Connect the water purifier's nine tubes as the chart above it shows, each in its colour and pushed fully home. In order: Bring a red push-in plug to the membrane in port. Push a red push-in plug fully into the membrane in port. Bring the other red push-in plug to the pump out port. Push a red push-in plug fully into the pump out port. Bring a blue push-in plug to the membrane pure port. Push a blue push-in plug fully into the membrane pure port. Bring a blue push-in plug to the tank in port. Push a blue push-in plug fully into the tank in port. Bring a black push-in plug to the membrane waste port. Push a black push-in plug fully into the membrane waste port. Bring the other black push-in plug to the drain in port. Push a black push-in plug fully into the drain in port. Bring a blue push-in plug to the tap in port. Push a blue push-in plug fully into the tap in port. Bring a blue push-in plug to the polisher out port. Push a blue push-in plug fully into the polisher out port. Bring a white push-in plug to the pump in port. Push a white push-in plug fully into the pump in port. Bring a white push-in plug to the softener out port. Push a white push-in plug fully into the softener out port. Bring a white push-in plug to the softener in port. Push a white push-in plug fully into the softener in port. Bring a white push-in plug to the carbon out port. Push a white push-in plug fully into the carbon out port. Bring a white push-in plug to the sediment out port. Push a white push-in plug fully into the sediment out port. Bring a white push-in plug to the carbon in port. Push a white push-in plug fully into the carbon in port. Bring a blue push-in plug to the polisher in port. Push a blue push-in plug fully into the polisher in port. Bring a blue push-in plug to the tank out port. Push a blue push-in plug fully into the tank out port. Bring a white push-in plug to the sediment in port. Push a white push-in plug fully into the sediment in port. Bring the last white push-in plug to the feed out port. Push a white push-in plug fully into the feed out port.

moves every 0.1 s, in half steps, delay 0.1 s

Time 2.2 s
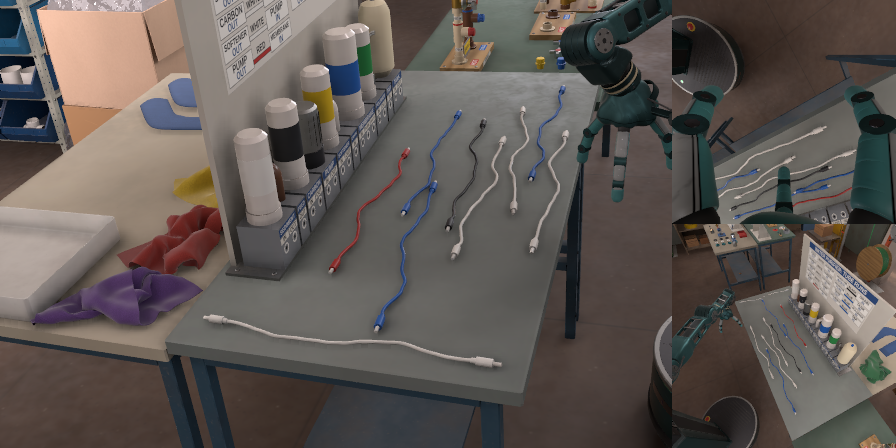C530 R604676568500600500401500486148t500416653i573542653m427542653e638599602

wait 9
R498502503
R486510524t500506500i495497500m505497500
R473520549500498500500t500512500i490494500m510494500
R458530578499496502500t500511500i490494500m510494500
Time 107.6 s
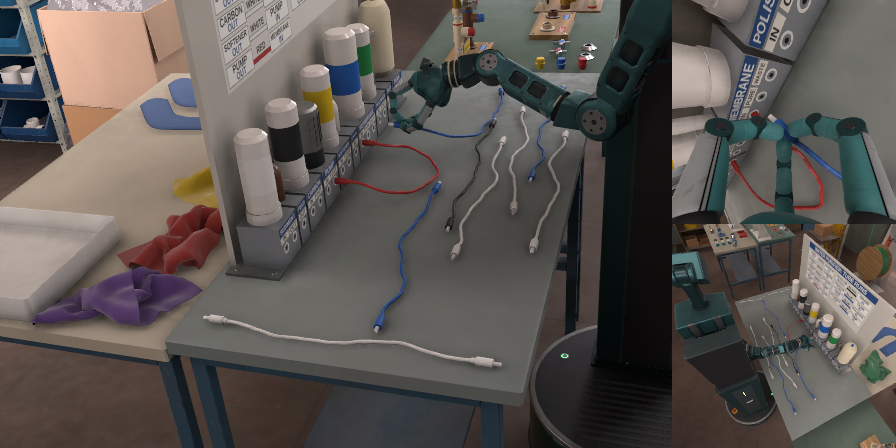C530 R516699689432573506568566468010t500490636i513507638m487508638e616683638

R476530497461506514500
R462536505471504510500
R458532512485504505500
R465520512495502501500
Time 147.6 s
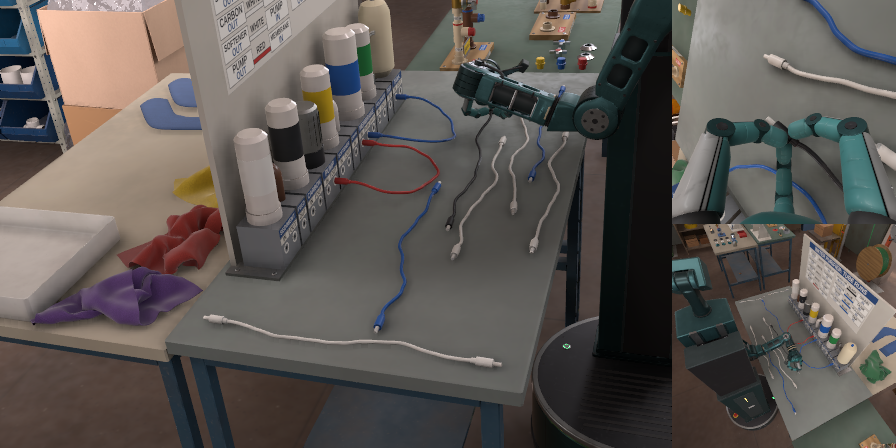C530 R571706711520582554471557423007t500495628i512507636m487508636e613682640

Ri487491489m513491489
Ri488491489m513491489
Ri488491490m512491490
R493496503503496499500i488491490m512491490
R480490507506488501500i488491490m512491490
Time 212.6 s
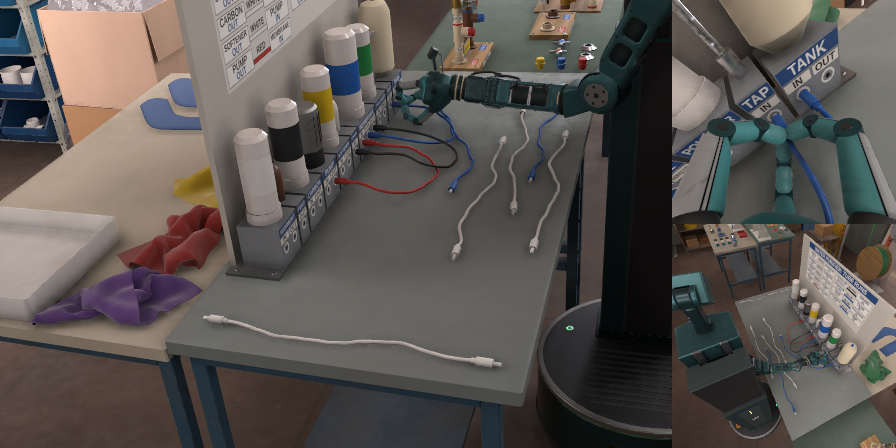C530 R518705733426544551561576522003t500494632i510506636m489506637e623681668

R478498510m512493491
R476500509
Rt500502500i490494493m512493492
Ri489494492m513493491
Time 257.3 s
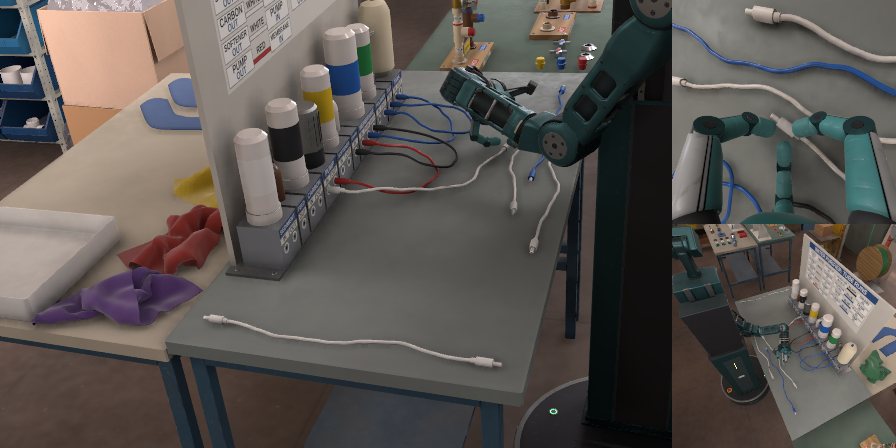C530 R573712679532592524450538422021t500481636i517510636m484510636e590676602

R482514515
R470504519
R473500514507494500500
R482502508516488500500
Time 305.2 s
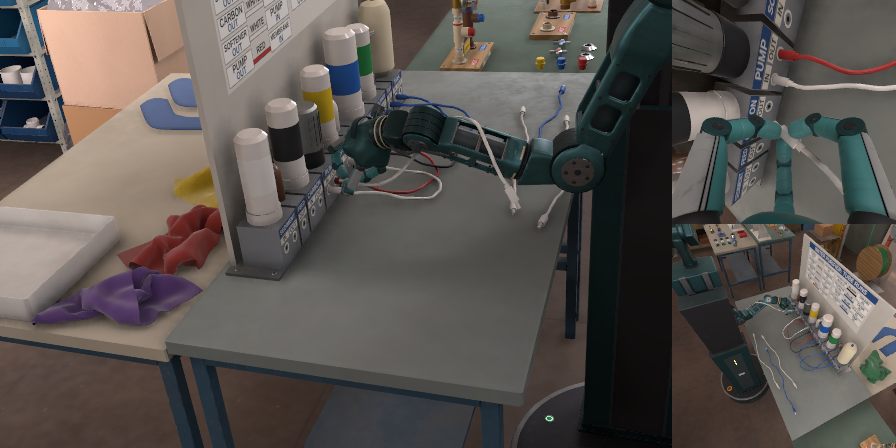C530 R486693613455582536564557449011t500488637i512507637m487507637e586672571

B505500499
Ri477486476 B503500499
hold
B501500500
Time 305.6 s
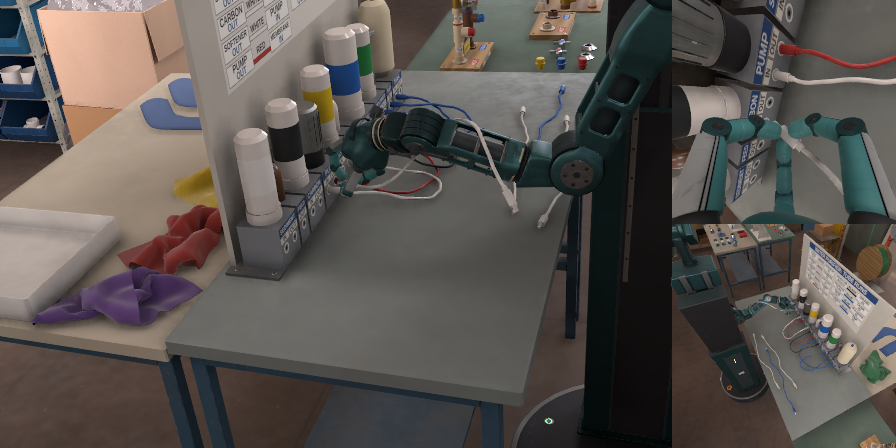C530 R485693612455582536564557449011t500487637i512507637m487507637e585672569

B503500500
Rt500506497 B506500500
B508500500
B509500499
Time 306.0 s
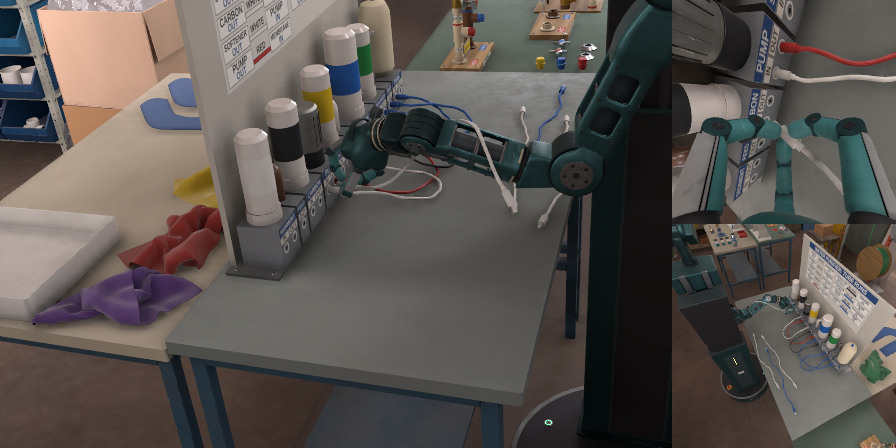C530 R484693611455582536564557449011t500488637i512507637m487507637e584672568

B508500499
B506500499
hold
hold
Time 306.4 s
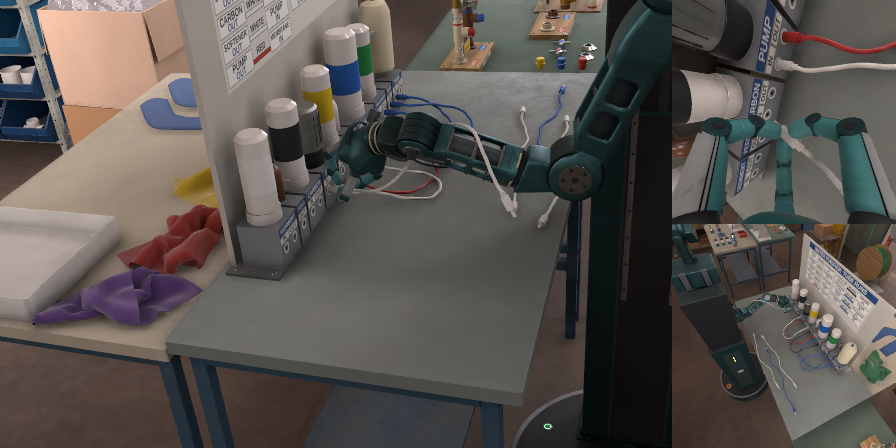C530 R483693608455582536564557449011t500488637i512507637m487507637e583672565

hold
hold
hold
R491488480501494505500t500506496
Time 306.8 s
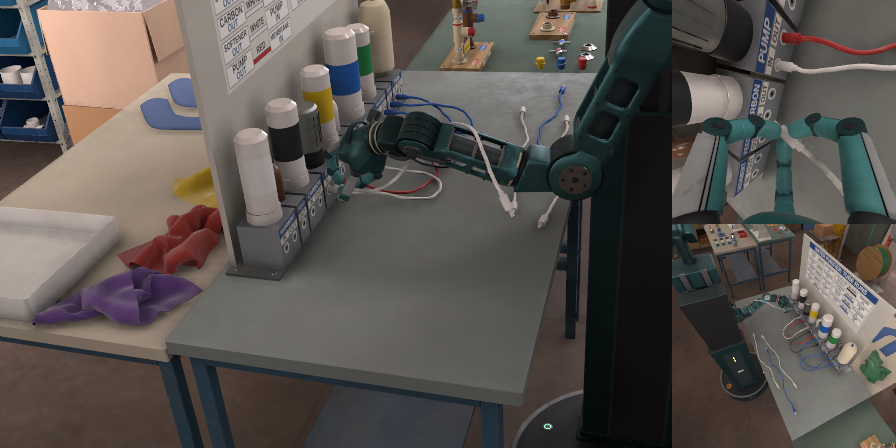C530 R483693608455582536564557449011t500488637i512507637m487507637e583672565

R480474463507486511500
R474458454517480515500i477486475
R473446456526478515500
R483438478543482509500m524486474
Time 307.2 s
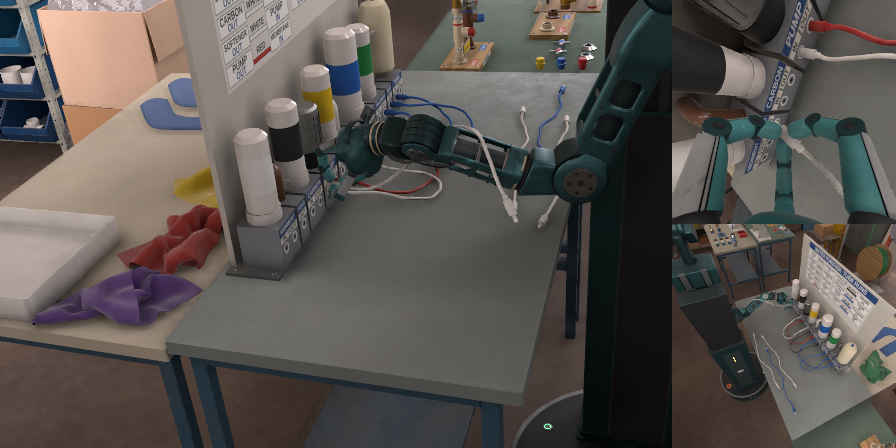C530 R480688602447577536564564458011t500488636i512507637m487507637e584672563

R495436504557490501500
R502432513564494498500
R504428509564496498500
R505424503565498497500
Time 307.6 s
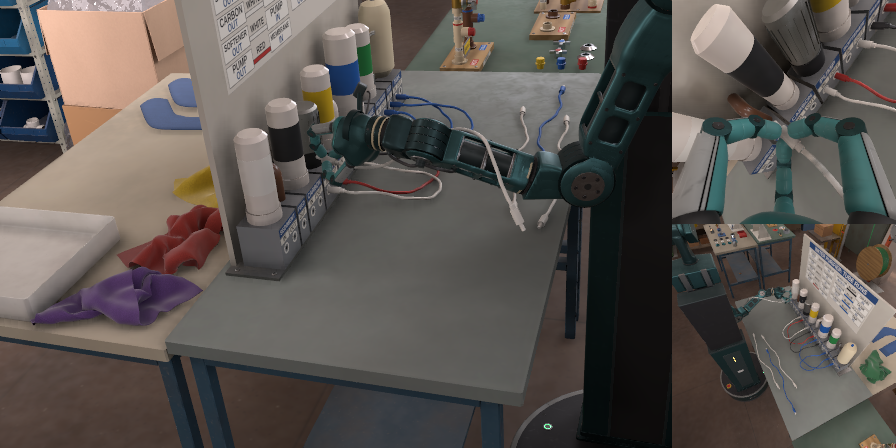C530 R478672601441554560565576496011t500488636i512507637m487507637e586673561

R505420499567500498500
R505420491567500498500
R506420485565500497500
R509418477565502497500
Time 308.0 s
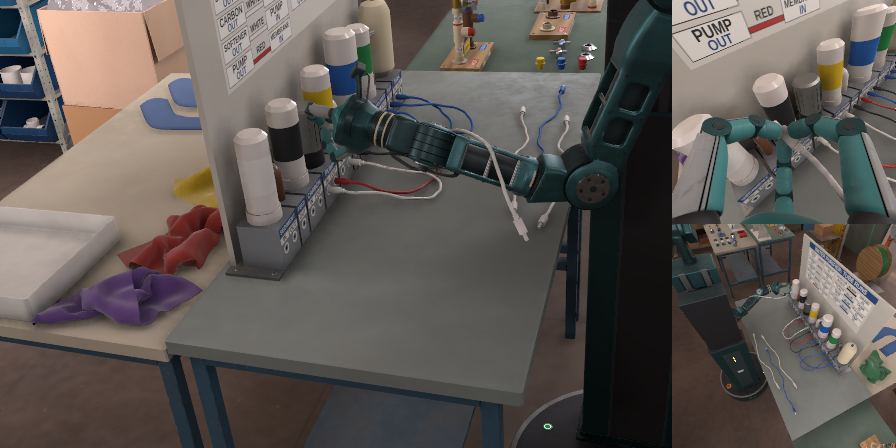C530 R479654601441522578567567532011t500488636i512507637m487507637e587673559

R510418471564504498500
R510422464564504498500t500507497
R508424458565504497500
R510428452565506497500t500507496
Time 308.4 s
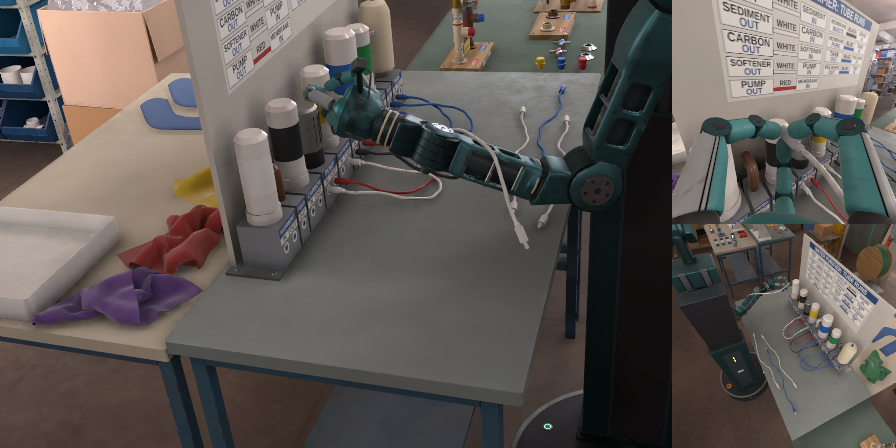C530 R481636594444484581569544557011t500488637i512507637m487507637e588674558

R511432446567506498500
R510438441567508498500
R508442435564508498500
R507448430564508498500
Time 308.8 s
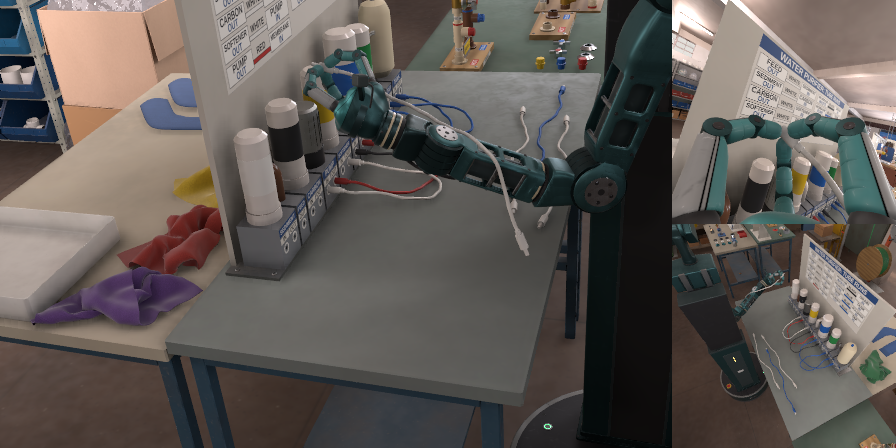C530 R483622584447453570573516566011t500488637i512507637m487507637e589674557

R508454428564510498500
R505464426565510497500
R504470423565510497500
R502480422564510498500
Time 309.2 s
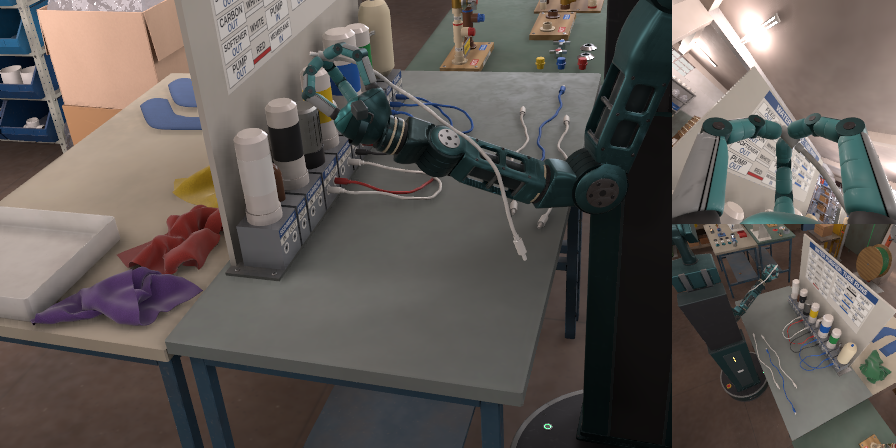C530 R484611565450424540578480559011t500488637i512507637m487507637e589674556

R500490421564512498500
R496498421565512497500
R494506424565512497500t500507495
R492516428563512496500
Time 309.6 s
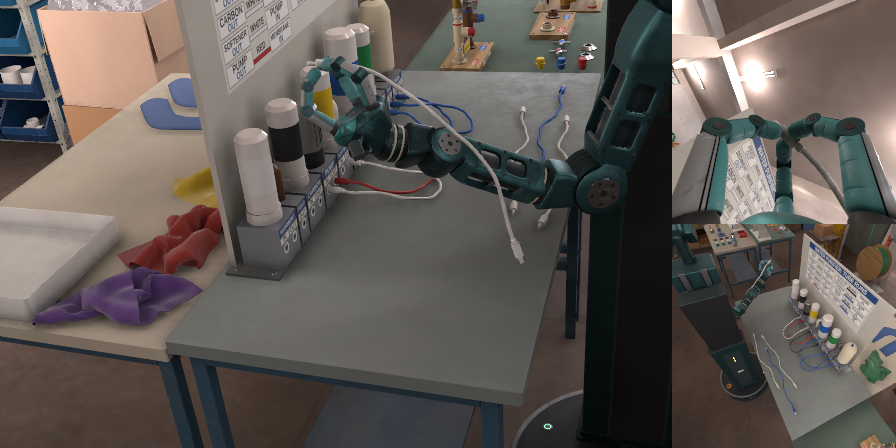C530 R484609547450413506582455536011t500488637i512507637m487507637e589674556

R490524431563512496500
R487532436563512496500
R486540441563512496500
R484548449564512494500
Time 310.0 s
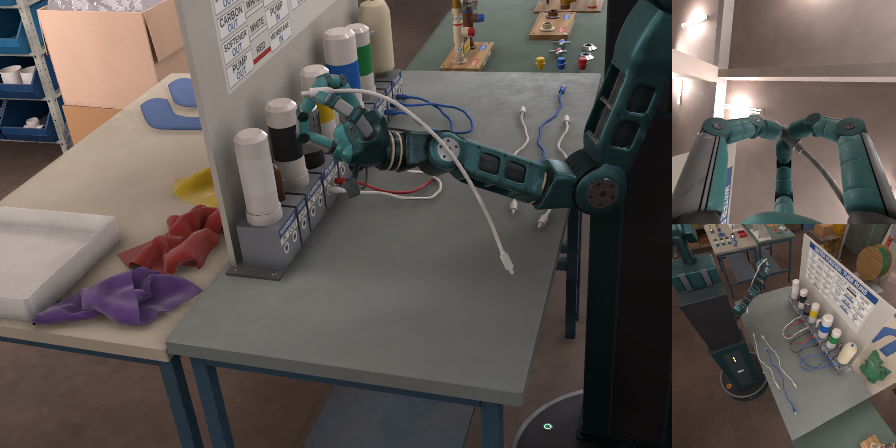C530 R481615532447421471582443504011t500488636i512507637m487507637e588674555

R480554455564514494500
R478560466564514494500
R479566473563514491500
R478570482562514490500
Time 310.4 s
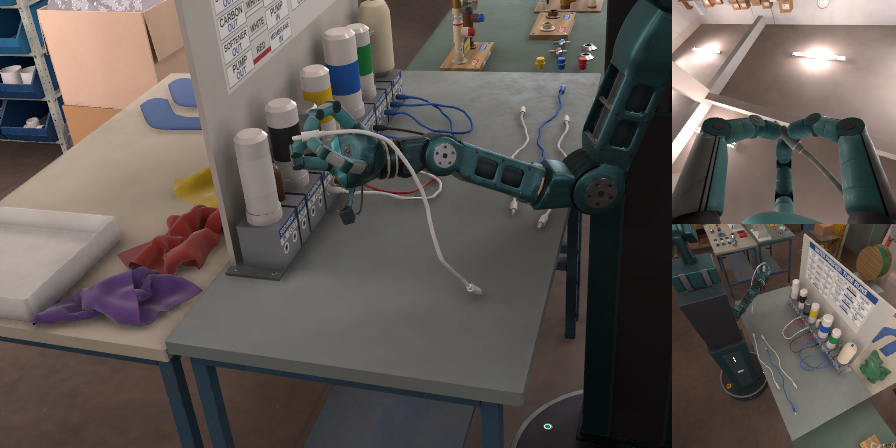C530 R477628522439444444578447469011t500488636i512507637m487507637e588673555

R477572491563514488500
R476576502563514488500
R476576513563514488500
R478578524562514486500
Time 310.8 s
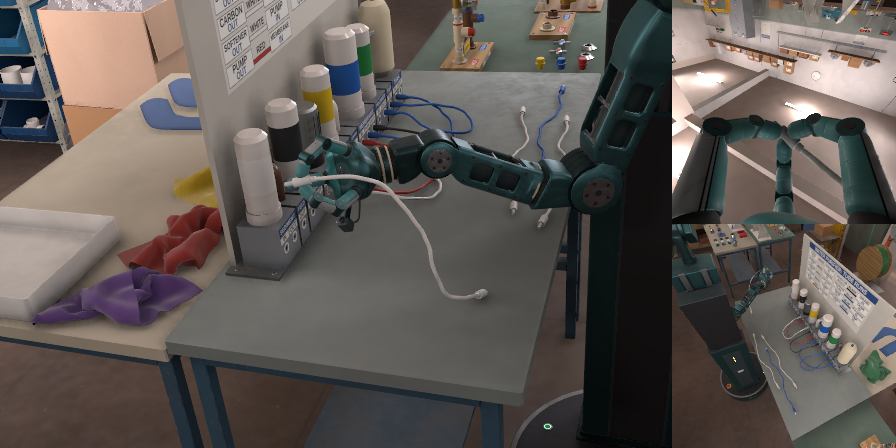C530 R471645521430478432570462439011t500488636i512507637m488507637e587673555

R481578535561516483500
R484576546560516482500
R486572555560516482500
R490568564561518480500t500508495
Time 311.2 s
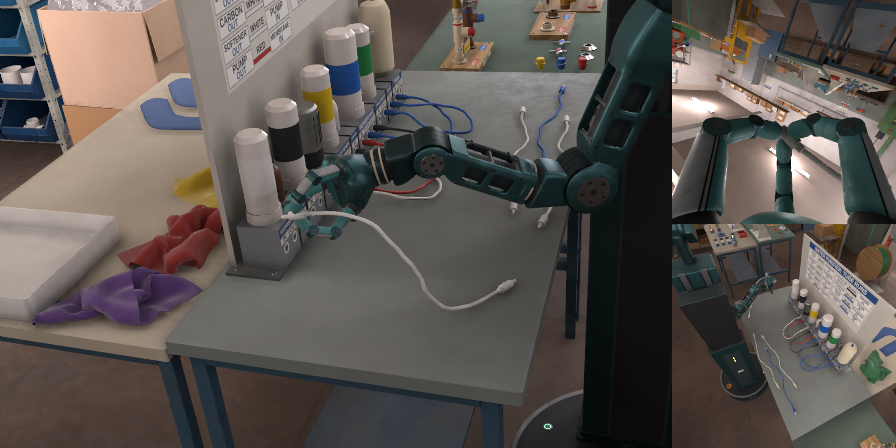C530 R467663529422517440559487420011t500488636i512507637m488507637e585672555

R494566573559518479500
R499558581557518478500
R504552586555520477500
R511544591554520476500
